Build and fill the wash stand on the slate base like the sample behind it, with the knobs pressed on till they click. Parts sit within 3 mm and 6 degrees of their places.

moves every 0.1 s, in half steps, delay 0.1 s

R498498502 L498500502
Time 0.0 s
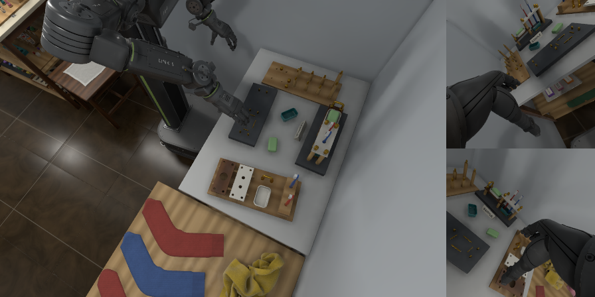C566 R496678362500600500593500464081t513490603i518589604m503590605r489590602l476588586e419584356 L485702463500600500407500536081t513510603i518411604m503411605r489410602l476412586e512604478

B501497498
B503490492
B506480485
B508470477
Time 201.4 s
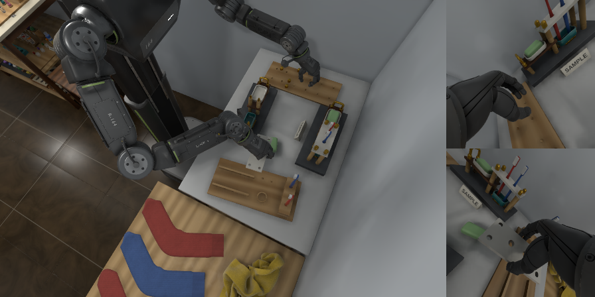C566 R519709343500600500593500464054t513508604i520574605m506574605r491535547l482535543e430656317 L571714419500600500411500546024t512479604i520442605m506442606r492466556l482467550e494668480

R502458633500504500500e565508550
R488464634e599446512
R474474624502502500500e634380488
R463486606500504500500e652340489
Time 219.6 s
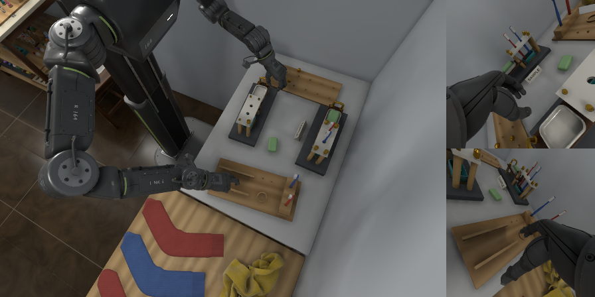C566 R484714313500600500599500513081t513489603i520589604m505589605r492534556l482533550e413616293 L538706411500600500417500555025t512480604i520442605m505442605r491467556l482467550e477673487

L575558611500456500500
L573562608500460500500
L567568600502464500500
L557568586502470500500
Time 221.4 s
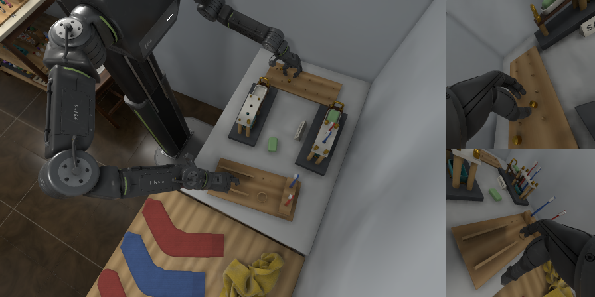C566 R484714313500600500599500513081t513489603i520589604m505589605r492534556l482533550e413616293 L559729442500600500401500516025t512480604i520442605m505442605r491467556l482467550e475673489

hold
L500506498
L500516498
L500532498
L500542498
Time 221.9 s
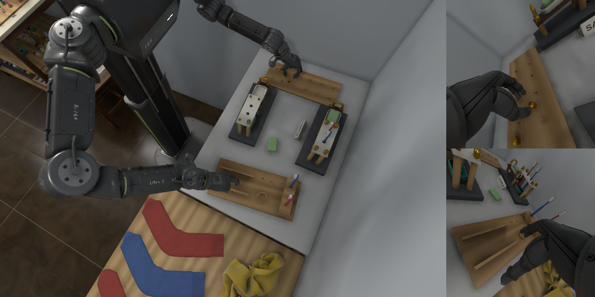C566 R484714313500600500599500513081t513489603i520589604m505589605r492534556l482533550e413616293 L559730442500600500401500516025t512480604i520442605m505442605r491467556l482467550e475673488

L500542500
L500532500
L498518502
hold
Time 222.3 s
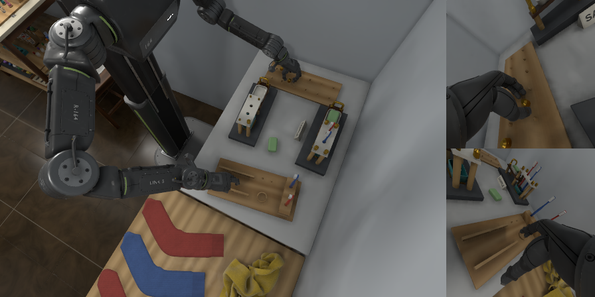C566 R484714313500600500599500513081t513489603i520589604m505589605r492534556l482533550e413616293 L560737441500600500401500516025t512480604i520442605m505442605r491467556l482467550e475674485

hold
Lt500497500i500503500m500502500
Lt500495500i500505500m500505500
Lt500495500i500505500
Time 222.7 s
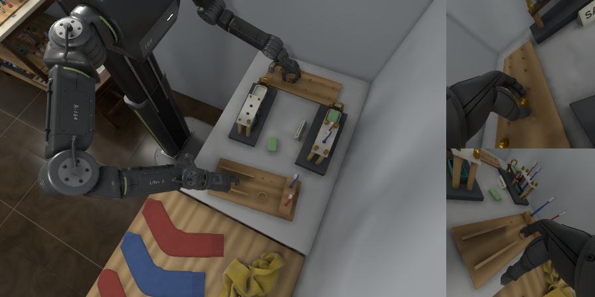C566 R484714313500600500599500513081t513489603i520589604m505589605r492534556l482533550e413616293 L560738442500600500401500516024t512479604i520443605m505442605r491467556l482467550e475674485

Lt500496500i500505500m500505500
Lt500496500i500505500m500505500
Lt500496500i500505500m500505500
Lt500495500i500505500m500505500
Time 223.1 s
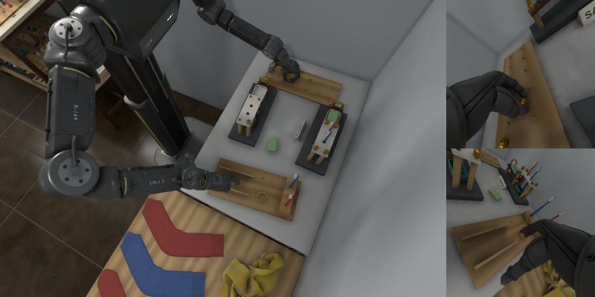C566 R484714313500600500599500513081t513489603i520589604m505589605r492534556l482533550e413616293 L560738442500600500401500516012t513473605i520449605m505448605r491467556l482467550e475674485

Lt500501500i500506500m501500500
Lt500496499i500502499m500502499
Lt501490497i499503498m500504498r500499498l501500499
Lt501487496m500505498r500500497l501500498
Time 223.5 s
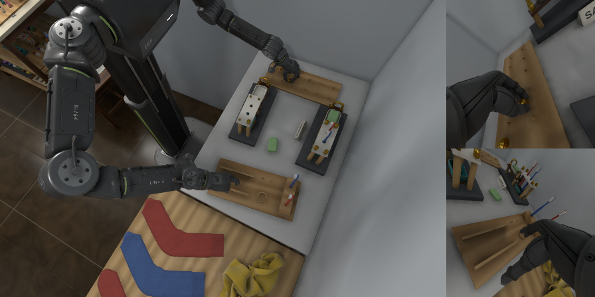C566 R484714313500600500599500513081t513489603i520589604m505589605r492534556l482533550e413616293 L560738442500600500401500516009t512474605i520454606m505450606r491467556l482467550e475674485

Lt501490497m500504498
Lt501492498r500500498l501500498
Lr500500498l500500498
Lm500505498r500500498
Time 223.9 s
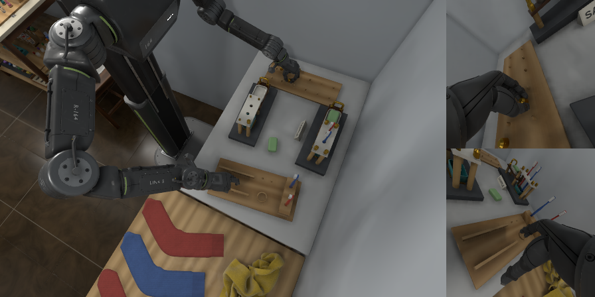C566 R484714313500600500599500513081t513489603i520589604m505589605r492534556l482533550e413616293 L560738442500600500401500516008t513471604i520452605m505450605r492466553l483467548e475674485

Lt500491497i499504499r500500498l500500498
Lr500500498
Lr500500498l500499498
Lr500499498
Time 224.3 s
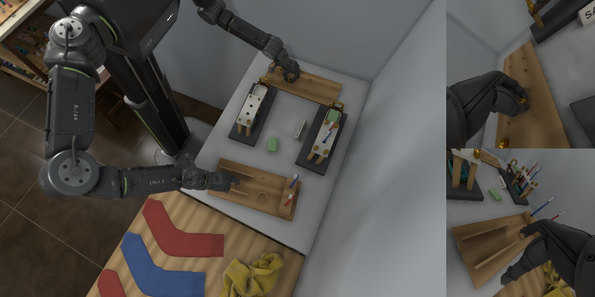C566 R484714313500600500599500513081t513489603i520589604m505589605r492534556l482533550e413616293 L560738442500600500401500516008t513471604i520452606m506450605r492467550l482467545e475674485

L498494500t501490497i499505498
L498482500m499506498r500499499l500499499
L496462499500502500500r500499499
L493436495500506500500m499506497l500499499
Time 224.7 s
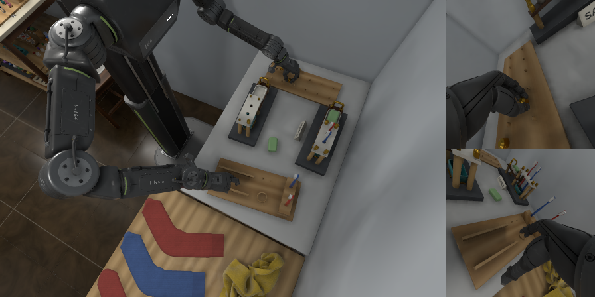C566 R484714313500600500599500513081t513489603i520589604m505589605r492534556l482533550e413616293 L560737441500600500401500516007t513471604i520453605m505450605r492466548l482466544e475674485

L481412481500514500500t500492498i499503499m500504498r500499499e504486534
L465396461500520500500t500491497e504486536
L445396440500528502500t500490497m500505498r500499499
L431404424500534502500t500489496i499504498
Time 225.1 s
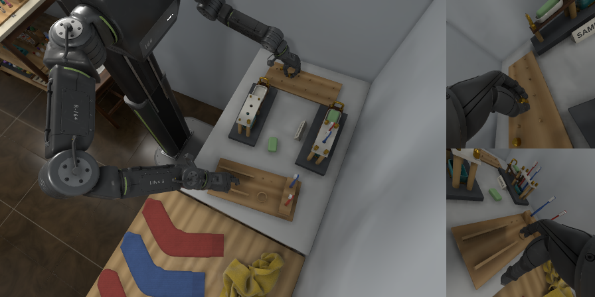C566 R484714313500600500599500513081t513489603i520589604m505589605r492534556l482533550e413616293 L557724439500600500402500522008t513472605i520453605m505450605r492465547l482465543e475672490

L421418414500540502500t501488496i499505498
L415428405500544500500m500506497
L413440401498546500500t500489496
L413448401498548500500
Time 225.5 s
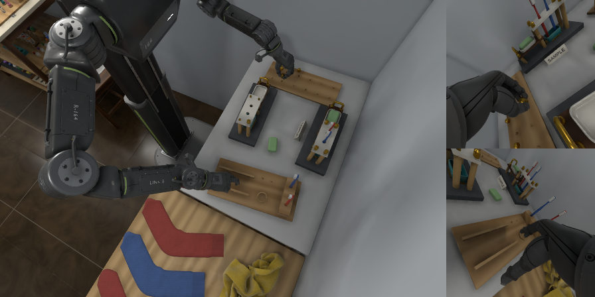C566 R484714313500600500599500513081t513489603i520589604m505589605r492534556l482533550e413616293 L545710425500600501409500542007t513471604i520452605m505450605r492464547l482465543e475671492

L411458403498550502500
L411464403498552502500
L413470403498552502500
L413474401498552502500
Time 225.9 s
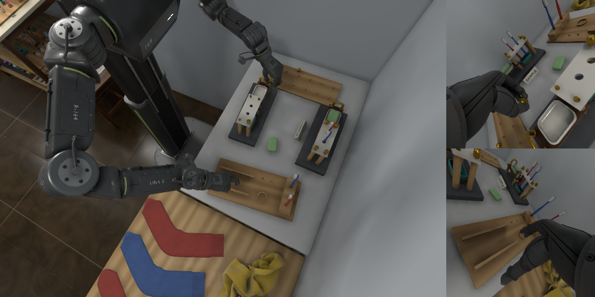C566 R484714313500600500599500513081t513489603i520589604m505589605r492534556l482533550e413616293 L531702408500600501424500565007t513471604i520452605m505450605r492464547l482465543e477672488

L410480399500550502500
L406486396498550500500
L406496398498548500500
L413506403498544500500
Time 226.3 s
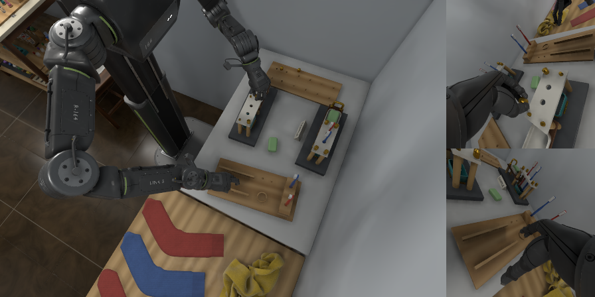C566 R484714313500600500599500513081t513489603i520589604m505589605r492534556l482533550e413616293 L516698392500600501446499584007t513471604i520452605m505450605r492464547l482465543e480674479

L428518421498536500500
L450530443498528500500
L470532468498518500500
L486526488
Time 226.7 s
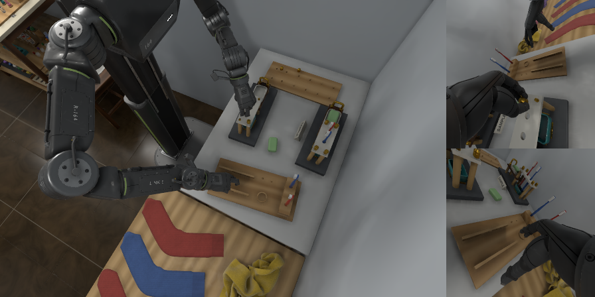C566 R484714313500600500599500513081t513489603i520589604m505589605r492534556l482533550e413616293 L503701377500600501466500594007t513471604i520452605m505450605r492464547l482465543e480676470

L494516499
hold
hold
hold
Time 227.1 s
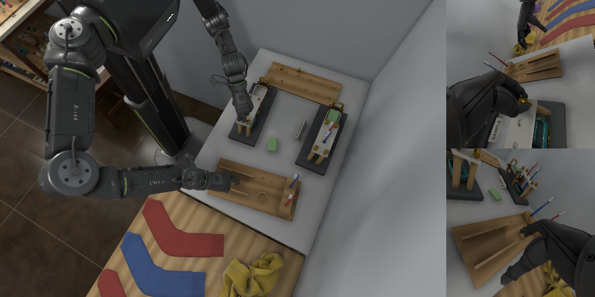C566 R484714313500600500599500513081t513489603i520589604m505589605r492534556l482533550e413616293 L501704375500600500470500595007t513471604i520452605m505450605r492464547l482465543e480676469

hold
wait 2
L501498504500502500500
hold
hold
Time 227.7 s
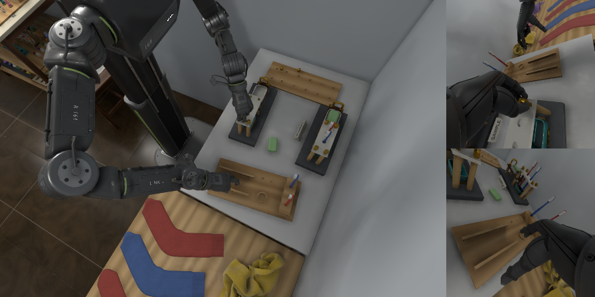C566 R484714313500600500599500513081t513489603i520589604m505589605r492534556l482533550e413616293 L501704375500600500471500596007t513471604i520452605m505450605r492464547l482465543e480676469

L501500504
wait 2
L497500505
L493500507
L493502507
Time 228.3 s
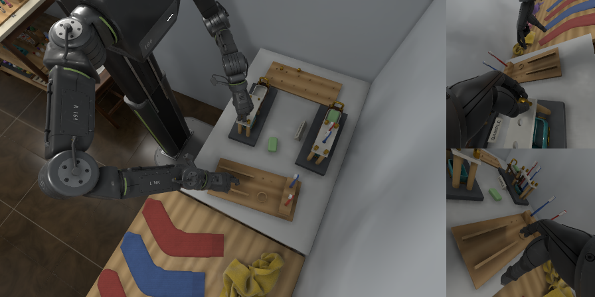C566 R484714313500600500599500513081t513489603i520589604m505589605r492534556l482533550e413616293 L502705376500600500471500596007t513471604i520452605m505450605r492464547l482465543e480676470

hold
L497504505
L498508502
L498510502
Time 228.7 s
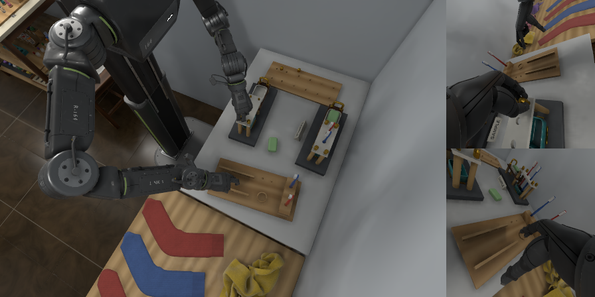C566 R484714313500600500599500513081t513489603i520589604m505589605r492534556l482533550e413616293 L501705376500600500471500596007t513471604i520452605m505450605r492464547l482465543e480676470

L498512502
L498510502
L499510504
L501508504
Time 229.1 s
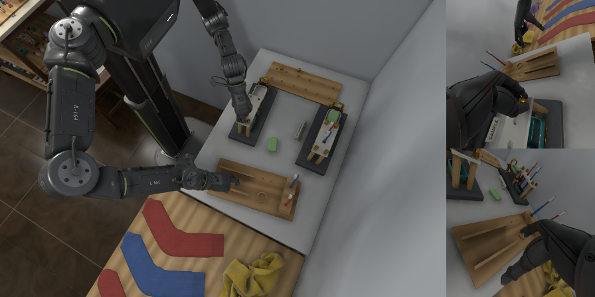C566 R484714313500600500599500513081t513489603i520589604m505589605r492534556l482533550e413616293 L501707376500600500471500596007t513471604i520452605m505450605r492464547l482465543e479676471

hold
hold
L498502502
hold
hold
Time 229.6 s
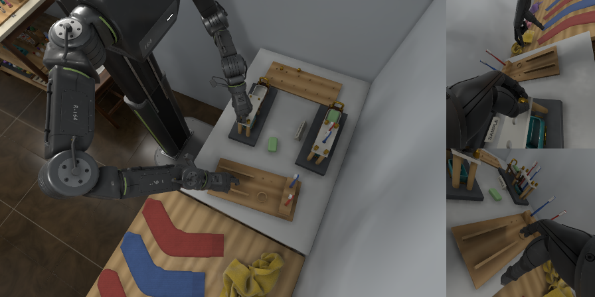C566 R484714313500600500599500513081t513489603i520589604m505589605r492534556l482533550e413616293 L501708376500600500471500596007t513471604i520452605m505451605r492464547l482465543e479676471

Lt500495498i500503499m500503499
L500498502t500499500i500501500m500500501
Lt500501500i500499500m500499500
L500496502t500501500i500498500m500498500
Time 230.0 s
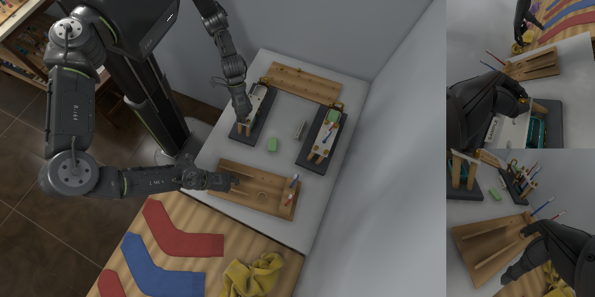C566 R484714313500600500599500513081t513489603i520589604m505589605r492534556l482533550e413616293 L501708376500600500471500596009t513472604i520452605m505450605r492464547l482465543e479676471

L499488504t500502500i500497500m500498500
L499474504t500503500i500497500m500497500
L499452506498496500500t500505500i500493500m500494500r500501503l500501502
L503434508498492500500m500496500l501502503
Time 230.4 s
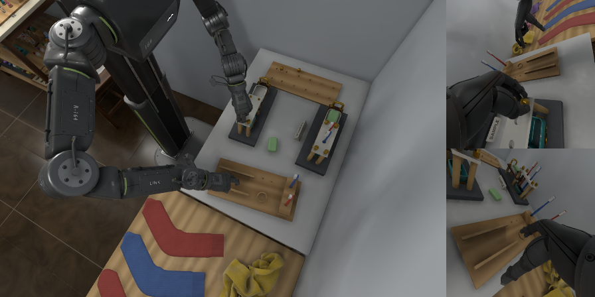C566 R484714313500600500599500513081t513489603i520589604m505589605r492534556l482533550e413616293 L501706376500600500471500596015t513475604i520449605m505447605r492464547l482465543e479676471

L512430524500482500500r500501506l501502505
L526438544500472500500t500502500i500497500m500498500r500501504l500500503e511492518
L540458570500462500500r500500503l500500503e507490543
L549474587500456500500r500500502e500488559
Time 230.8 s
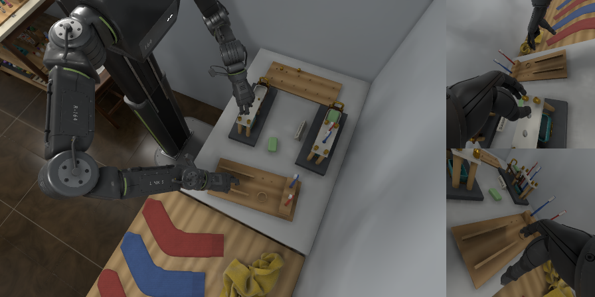C566 R484714313500600501599500513081t513489603i520589604m505589605r492534556l482533550e413616293 L504695380500600499460500592023t513478604i520443605m505443605r492466553l482467548e481676471

L554490594500452500500e492488564
L554498594502450500500r500500501l500500501e486488563
L552506591502450500500r500500501
L551512587502450500500
